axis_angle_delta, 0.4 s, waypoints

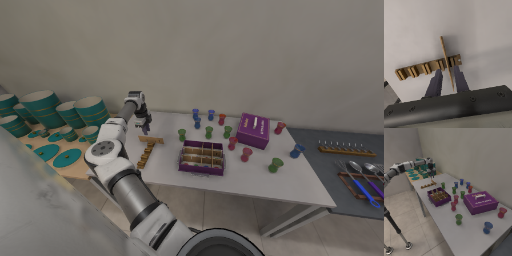R 615 562 103, 0 0 -100, 94 35 0, 26. Base. Camera 244 41 628, 66 37 -65, 49 -87 0

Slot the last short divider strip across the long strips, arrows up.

position: 0.0 -0.4 -5.4; rotation: -0.03 0.01 -1.00 0.5
base: 0.0 0.0 0.0
